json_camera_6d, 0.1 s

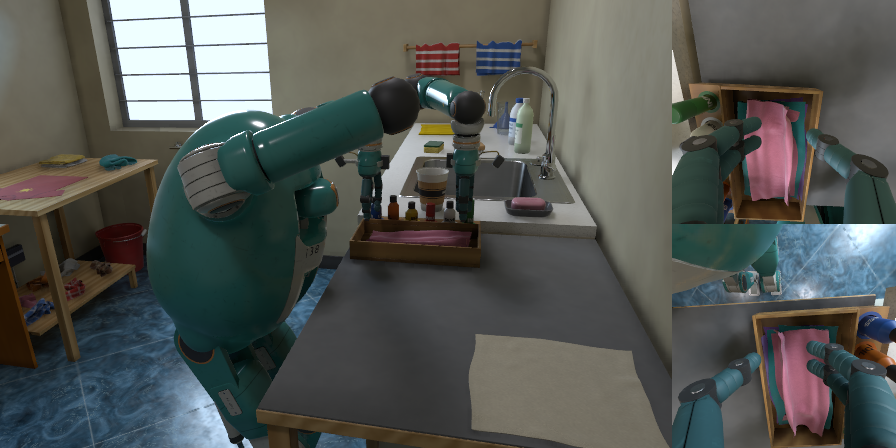R 82 -36 1269, 3 94 35, 25 -35 90, 50, tips 0 -34 146, 12 32 147, -12 33 147. L 296 -33 1226, 4 94 35, -25 35 -90, 49, tips 0 34 146, 12 -32 147, -12 -33 147. Base. Camera 524, -4 -94 -35
{"right": {"position": [0.082, -0.036, 1.269], "rotation": [-0.967, -0.061, 0.246, 0.251, -0.348, 0.903], "gripper": 0.050, "thumb": [0.000, -0.034, 0.146], "index": [0.012, 0.032, 0.147], "middle": [-0.012, 0.033, 0.147]}, "left": {"position": [0.296, -0.033, 1.226], "rotation": [0.968, 0.047, -0.245, -0.246, 0.350, -0.904], "gripper": 0.049, "thumb": [0.000, 0.034, 0.146], "index": [0.012, -0.032, 0.147], "middle": [-0.012, -0.033, 0.147]}, "base": [0.000, 0.000, 0.000]}

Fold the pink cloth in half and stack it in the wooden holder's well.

{"right": {"position": [0.083, -0.033, 1.269], "rotation": [-0.967, -0.061, 0.246, 0.252, -0.348, 0.903], "gripper": 0.032, "thumb": [0.000, -0.024, 0.146], "index": [0.012, 0.021, 0.147], "middle": [-0.012, 0.022, 0.147]}, "left": {"position": [0.295, -0.031, 1.227], "rotation": [0.968, 0.046, -0.246, -0.246, 0.359, -0.901], "gripper": 0.031, "thumb": [0.000, 0.023, 0.146], "index": [0.012, -0.021, 0.147], "middle": [-0.012, -0.022, 0.147]}, "base": [0.000, 0.000, 0.000]}
